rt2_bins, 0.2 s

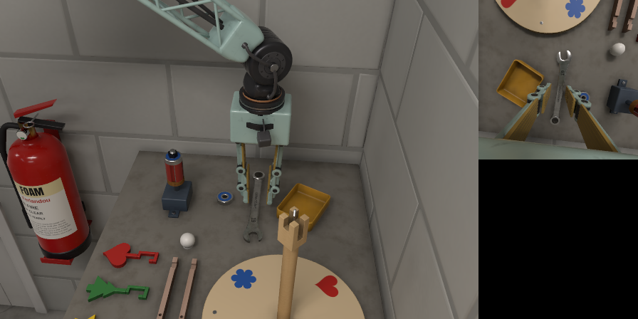R 884 396 53, 0 0 -100, -100 -1 0, 40. Base. Camera 925 -375 756, -9 78 -62, 99 11 0

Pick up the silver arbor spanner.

0 128 128 123 128 128 128 197 128 128 128
